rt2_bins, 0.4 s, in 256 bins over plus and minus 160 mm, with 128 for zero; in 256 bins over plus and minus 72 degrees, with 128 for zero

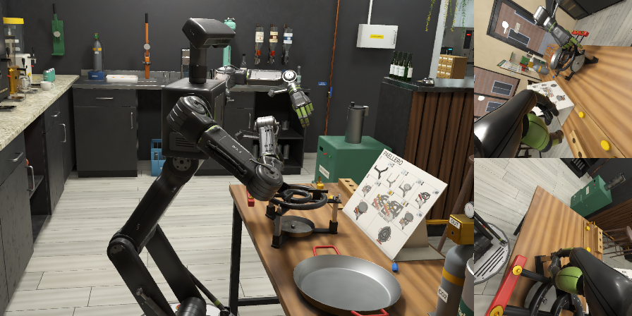R 294 19 167, 14 -30 -94, 8 95 -29, 0, tips 33 78 94, 29 103 124, 5 40 64, -10 38 58, -22 38 54. L 404 430 311, 42 -3 -90, -14 98 -10, 26, tips 16 -26 125, 24 -67 125, 6 -67 125, -10 -40 66, -21 -39 60. Base. Camera 409 -1615 734, -14 95 -28, 99 16 5

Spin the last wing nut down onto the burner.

0 135 143 128 128 128 128 255 128 128 128 128 131 127 128 128 128 128 128 128 128 128 128 128 128 128 128 128 128 185 128 128 128 128 128 128 128 128 128 128 128 128 128 128 128 128 128 128
